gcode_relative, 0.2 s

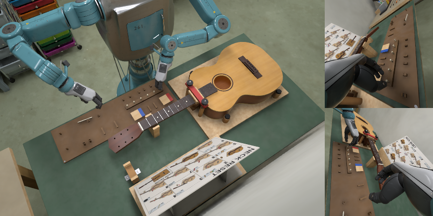R 365 -401 204, 0 0 -100, 77 64 0, 41, tips 15 19 125, 24 74 126, 6 74 125. L 359 -54 63, 0 0 -100, -71 71 0, 18, tips 15 -30 125, 24 -63 125, 7 -63 125. Base. Camera 919 -389 1089, -38 24 -89, 52 85 0

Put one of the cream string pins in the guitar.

T2 G91 G1 X-0.1 Y-0.2 Z-17.0 A0.0 B0.0 C0.0 S12.9
T2 M100 (thumb) 0.0 -3.8 -0.6
T2 M100 (index) 0.0 2.3 -0.6
T2 M100 (middle) 0.0 2.5 -0.9
